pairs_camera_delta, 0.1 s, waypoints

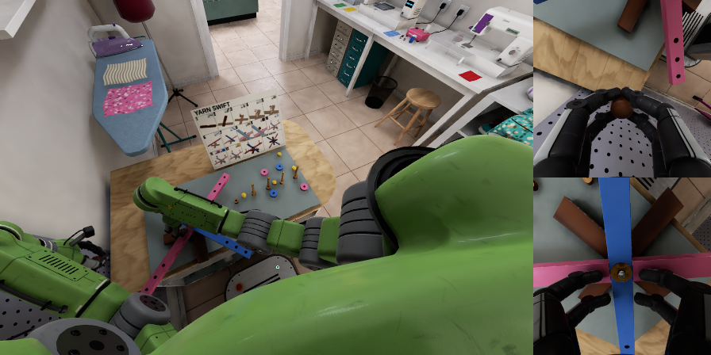R -310 178 703, 0 52 85, -46 76 -47, 44, tips 18 -31 131, 18 29 131, -18 24 131, -18 -24 131. L -510 253 535, 0 51 86, 74 58 -35, 0, tips 19 5 146, 18 -8 145, -18 -13 147, -18 12 146. Base. Camera 783, 0 -51 -86

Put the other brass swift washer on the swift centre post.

R: position x=+0 y=-10 z=-17 rotation rx=+0.5 ry=+0.3 rz=-0.2 grip=-5 thumb thumb_x=+0 thumb_y=+1 thumb_z=+0 index index_x=+0 index_y=-3 index_z=+0 middle middle_x=+0 middle_y=+1 middle_z=+0 ring ring_x=+0 ring_y=-1 ring_z=+0 | L: position x=+0 y=-1 z=+0 thumb thumb_x=-1 thumb_y=-4 thumb_z=-2 index index_x=+0 index_y=+5 index_z=-2 middle middle_x=+0 middle_y=+9 middle_z=-3 ring ring_x=+0 ring_y=-9 ring_z=-3 | base forward=+0 left=+0 turn_left=+0.0
